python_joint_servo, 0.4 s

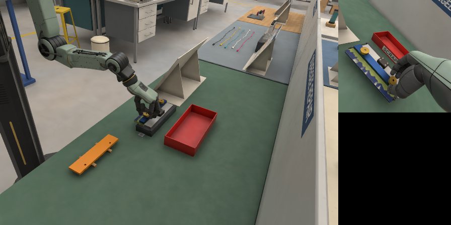R joints 50 1 98 9 -64 -15, 444 -353 76, 0 1 -100, 81 -59 0, 30, tips 19 31 148, 31 81 150, 9 81 150, -13 48 79. Torso joints 825. Base. Camera 118 -1179 712, 38 72 -57, 91 -41 10
arm.servo_j([0.868, 0.025, 1.719, 0.163, -1.119, -0.256])
arm.gripper.move(0.030)
arm.move_thumb(0.019, 0.031, 0.148)
arm.move_index(0.031, 0.081, 0.150)
arm.move_middle(0.009, 0.081, 0.150)
arm.move_ring(-0.013, 0.048, 0.079)
torso.move(0.825)
base.move(0.000, 0.000, 0.000)

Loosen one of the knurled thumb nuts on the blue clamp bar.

arm.servo_j([0.726, 0.009, 1.735, -0.223, -1.140, 0.380])
arm.gripper.move(0.031)
arm.move_thumb(0.019, 0.032, 0.148)
